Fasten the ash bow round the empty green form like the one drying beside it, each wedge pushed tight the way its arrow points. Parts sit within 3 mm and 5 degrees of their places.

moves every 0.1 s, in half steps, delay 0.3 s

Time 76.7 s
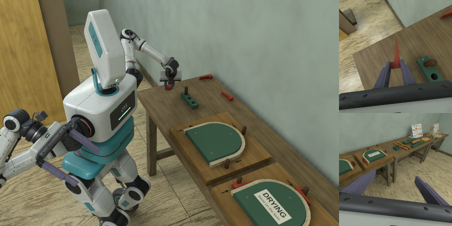C538 R438690418583550474466508406128e344720430 L507770658497588548600500506030e445685655

L564470492500536500500e513510505
L563472489500536500500e515512506
L561474488500538500500e514506503
L562476487501538498500e514506503
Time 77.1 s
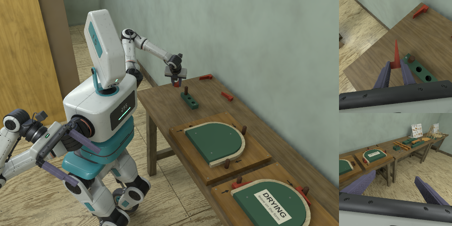C538 R438690418583550474466508406128e344720430 L519764658509588548598500481030e446685656

L562476484501538498500e516510504
L563476482501538498500
L563478480500538500500
L562480479500538500500
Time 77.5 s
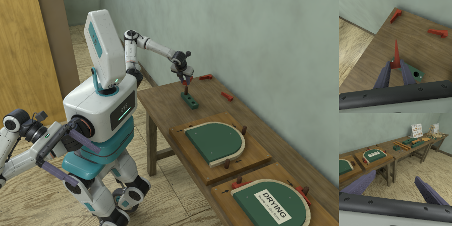C538 R438690418583550474466508406128e344720430 L533758655522588543589500455030e450687657

L563480478500538500500
L561482477501536498500
L562482475499536497500
L560484474498538499500
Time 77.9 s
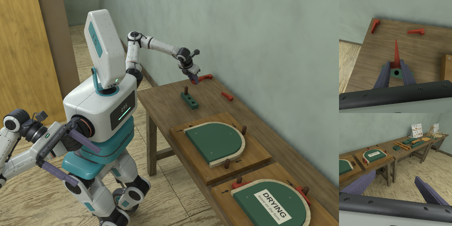C538 R438690418583550474466508406128e344720430 L546753651533588535572501431030e455689657

L561484472500538500500
L560486469501538498500e538524501
L559486468501538498500
L557488467500538500500
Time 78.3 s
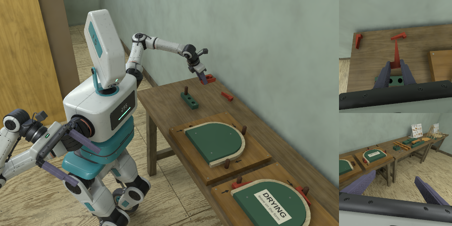C538 R438690418583550474466508406128e344720430 L561749644542588523547500412030e462691658

L557488467500538500500
L558490466501538498500
L556492465501536498500
L554492464500536500500
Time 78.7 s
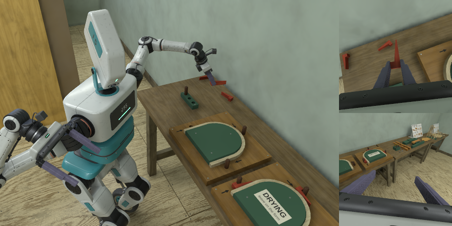C538 R438690418583550474466508406128e344720430 L574746637547588510520500402030e472696658

L555492462500538500500
L554494461499538497500
L553496458499538497500
L551498457501538498500
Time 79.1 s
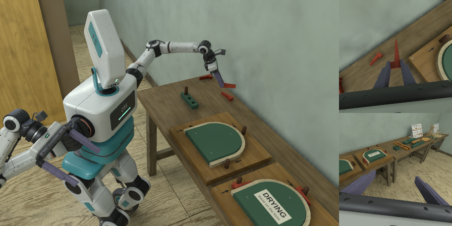C538 R438690418583550474466508406128e344720430 L587744629548588496492500400030e483701655

L549502456501536498500
L548502455501536498500
L544504454500538500500
L541508452500538500500
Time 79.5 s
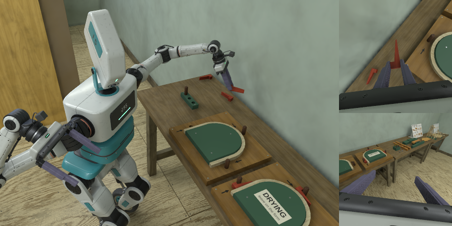C538 R438690418583550474466508406128e344720430 L598743620545587482463500407030e496707649

L537512450501536498500
L532514447501536498500
L526518446501538498500
L516524447501538498500
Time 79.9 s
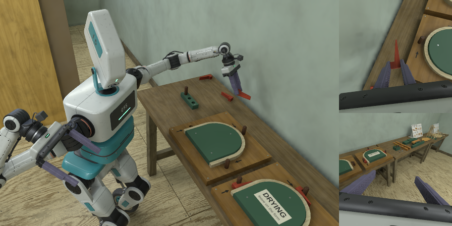C538 R438690418583550474466508406128e344720430 L607745610538587470439499421030e510711639

L508530449501536498500
L497532452500534500500
L487532454500534500500
L478532461500532500500
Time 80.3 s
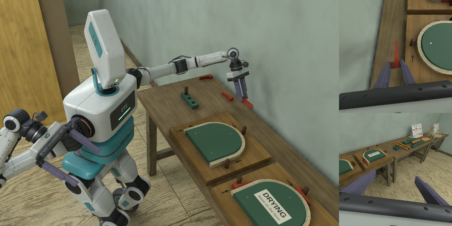C538 R438690418583550474466508406128e344720430 L612749598529587460419500442030e520712628

L474532469500530500500
L472528476500526500500
L474522481500522500500
L479516488500518500500
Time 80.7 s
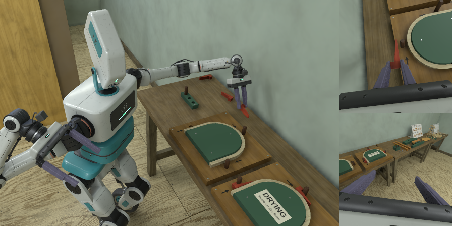C538 R438690418583550474466508406128e344720430 L609756589519587455408500461030e523715622

L486512492500512500500
L491508495499506502500
L497502498
L500498500500500500500
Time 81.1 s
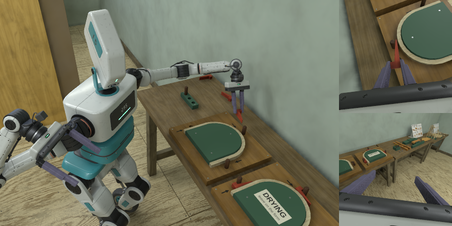C538 R438690418583550474466508406128e344720430 L604761585511587453402501479030e523717623

hold
hold
L501514498
L502528497
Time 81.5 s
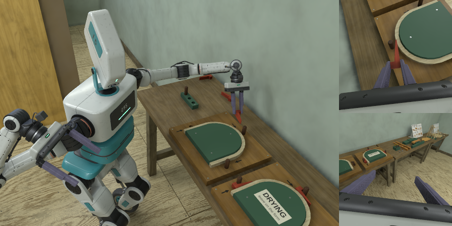C538 R438690418583550474466508406128e344720430 L603762585510587452402500480030e523717623

L503540495
L504546493
L506546490
L505540487
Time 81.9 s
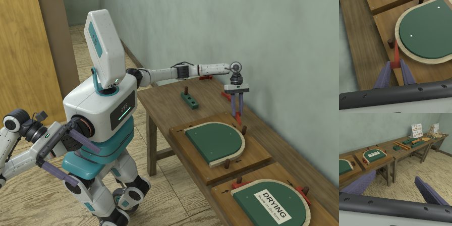C538 R438690418583550474466508406128e344720430 L603766584510587452402500480030e523719623

L504530484
L504520484
L505512487
L503506490500500500510
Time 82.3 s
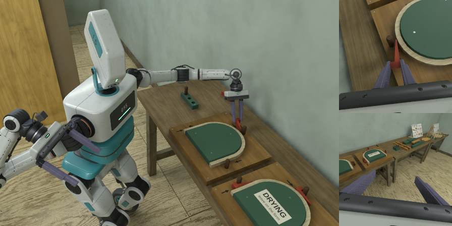C538 R438690418583550474466508406128e344720430 L604774582510587452402500480030e523722621

L501502494500500500508
L502500497
hold
hold
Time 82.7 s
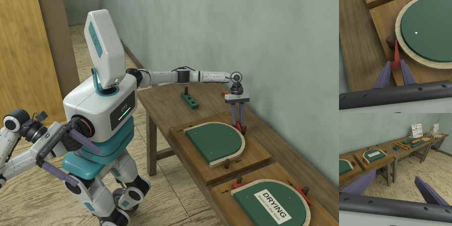C538 R438690418583550474466508406128e344720430 L605778579510587452402500480030e524723619

hold
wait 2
L498500508504500500500
L495502518508500502500
L492500527510498503500
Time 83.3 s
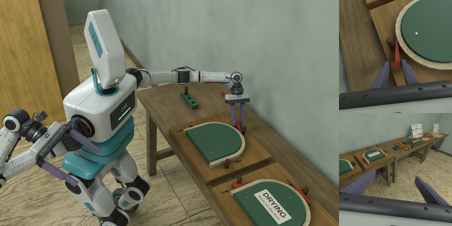C538 R438690418583550474466508406128e344720430 L605778579510587452402500480038e524723619

L491500532512498502474
L492500530512500502500
L493502521510500503500
L499502513
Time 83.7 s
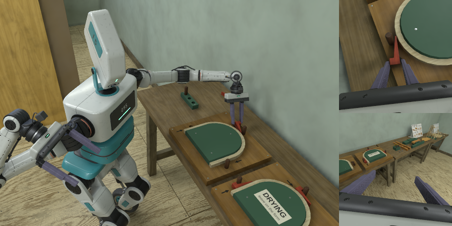C538 R438690418583550474466508406128e344720430 L604778583509590458402500479038e524723620

L504502505
L505502496502498501500
L504502489502496501500
L500502479500490500500
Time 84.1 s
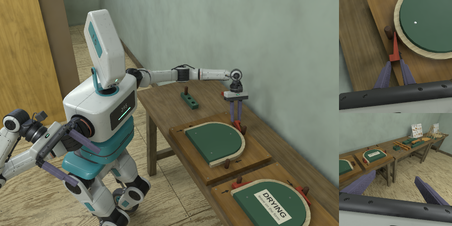C538 R438690418583550474466508406128e344720430 L603778587508592463402500479029e523721621

L496502475500484500500
L493502476500480500500
L491502475500476500500
L493502467497478501500
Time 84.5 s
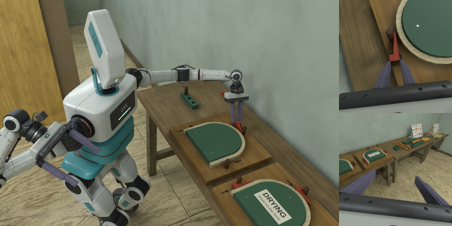C538 R438690418583550474466508406128e344720430 L604778585509593464403500475029e523722620

L496502461497486501500
L503502474500492500500
L506502476500496500500
L508502477
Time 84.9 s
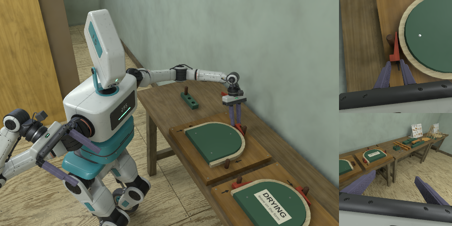C538 R438690418583550474466508406128e344720430 L602778578515593466409500459029e520723625

L511502481
L512502479
L512502479
hold
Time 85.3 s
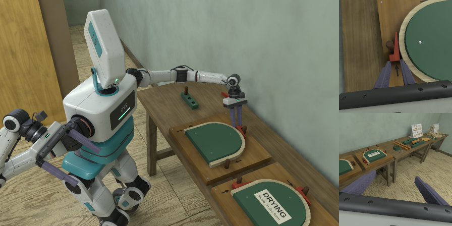C538 R438690418583550474466508406128e344720430 L603778574516593467410500457029e522723623

L510504478
hold
R502502497
hold
hold
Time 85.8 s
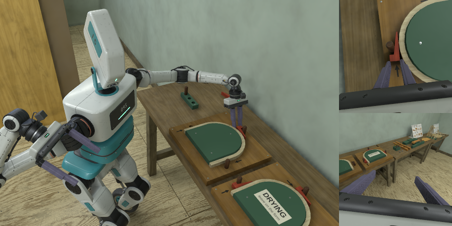C538 R438689419583549474466508406128e344720430 L603778574515594468410500457029e523723621

R505500498 L511504476
L513504473
L515504469
L514504467
L513502468
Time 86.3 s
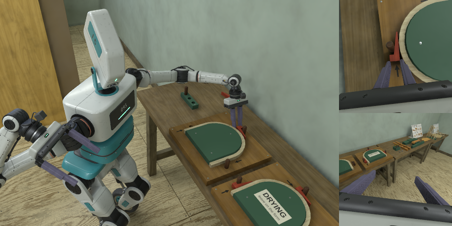C538 R438689419583549474466508406128e344720430 L603778574515594468410500457029e523723621

L512502470
hold
hold
L513502468
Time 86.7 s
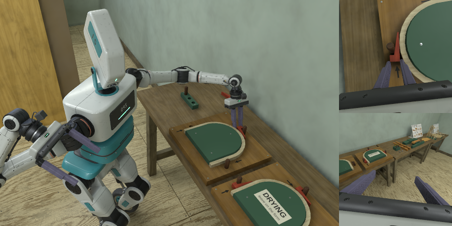C538 R438689419583549474466508406128e344720430 L603778573515594469410500457029e524723619

L515502465
L516502463
L517502461
hold
hold
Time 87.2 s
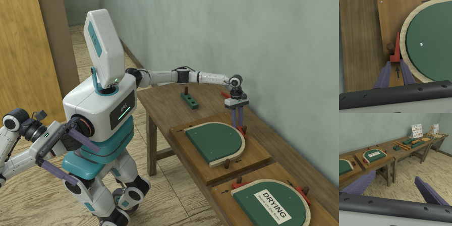C538 R438689419583549474466508406128e344720430 L604778573514594469410500457030e524723619

hold
L516502459
L518502455
L520502452
L520502452
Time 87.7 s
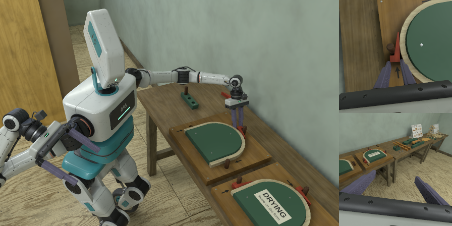C538 R438689419583549474466507406128e344720430 L604778573514594470410499457030e524723618

L520502452
hold
hold
hold
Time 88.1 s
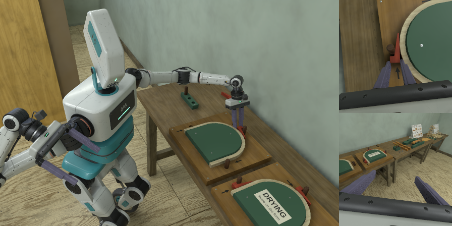C538 R438689419583549474466507406128e344720430 L604778572513595470410499457030e525723617

L520500452
L522500448
L523500446
L524500445
hold
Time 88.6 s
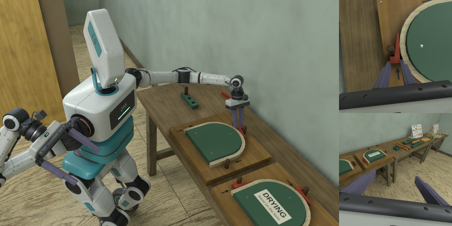C538 R438689419583549474466507406128e344720430 L604778572513595471410499457030e525723616

R506504494 L523500446
hold
hold
L517500457
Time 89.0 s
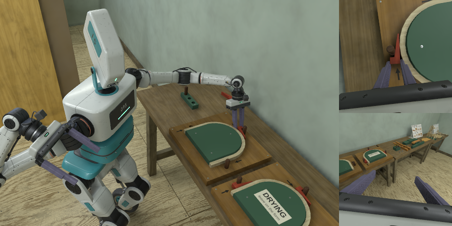C538 R438689419583549474466507406128e344720430 L604778572512595471409499458030e526723615

L512500470
L505500487
L497500501
L492500514
R500500500 L487500527
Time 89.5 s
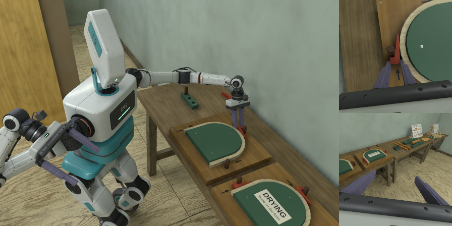C538 R438689419583550474466508406128e344720430 L604778572513594470409499458030e525723616

R501500503 L486498529
L485498535502498501510
L484498537503500502508
L483498539
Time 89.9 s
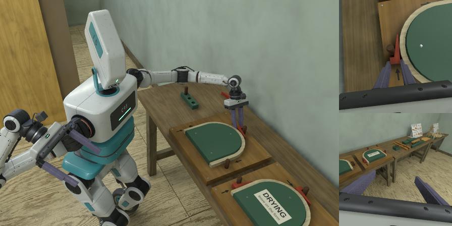C538 R439690418583550474466508406128e343720430 L604778572517592465410500457030e522724621

hold
L484498537
R496500500 L494496506
R500502496 L501502494
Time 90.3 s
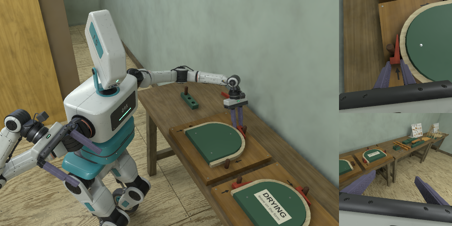C538 R439690418583550474466508406128e344720430 L604778572518591464410500457030e521724623

R497500498 L501502494
hold
R500500500
hold
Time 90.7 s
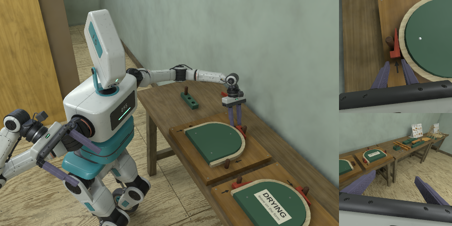C538 R439690418583550474466508406128e344720430 L602778577516593466410500457038e520723625

L499500502500500500474
hold
hold
hold
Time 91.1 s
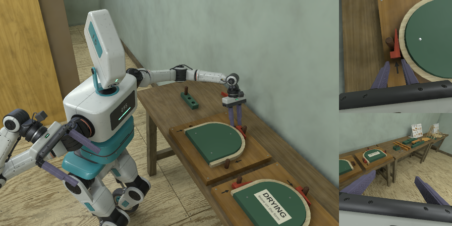C538 R438690418583550474466508406128e344720430 L602778577516593466410500457038e520723625

hold
hold
L501500498
L503500495
